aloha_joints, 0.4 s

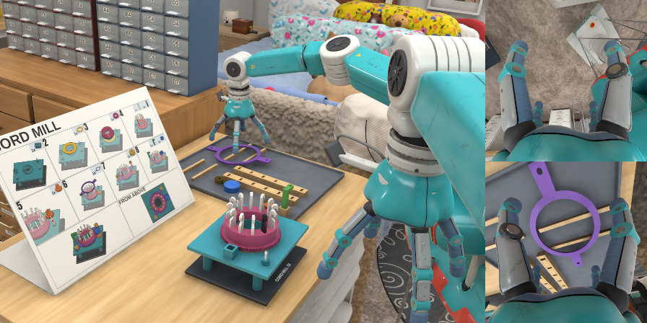R joints 55 88 -75 47 -69 77 -18, 379 -739 793, -5 0 -100, -98 21 5, 126, tips 0 -79 120, 78 0 120, 0 78 120, -78 0 120. L joints 107 62 -58 126 -57 98 2, 304 160 1045, 0 0 -100, 0 -100 0, 126, tips 0 73 123, 73 0 123, 0 -73 123, -73 0 123. Torso joints 338. Base. Camera 520 581 1380, -10 -89 -44, -99 9 5
[1.863, 1.081, -1.020, 2.193, -0.994, 1.717, 0.042, 1.00, 0.000, 0.073, 0.123, 0.073, 0.000, 0.123, 0.000, -0.073, 0.123, -0.073, 0.000, 0.123, 0.967, 1.542, -1.310, 0.828, -1.203, 1.339, -0.322, 1.00, 0.000, -0.079, 0.120, 0.078, 0.000, 0.120, 0.000, 0.078, 0.120, -0.078, 0.000, 0.120, 0.338, 0.000, 0.000, 0.000]

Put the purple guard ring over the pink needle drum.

[1.863, 1.082, -1.020, 2.194, -0.994, 1.717, 0.042, 1.00, 0.000, 0.073, 0.123, 0.073, 0.000, 0.123, 0.000, -0.073, 0.123, -0.073, 0.000, 0.123, 0.948, 1.490, -1.273, 0.748, -1.216, 1.375, -0.874, 1.00, 0.000, -0.079, 0.120, 0.078, 0.000, 0.120, 0.000, 0.079, 0.120, -0.078, 0.000, 0.120, 0.338, 0.000, 0.000, 0.000]
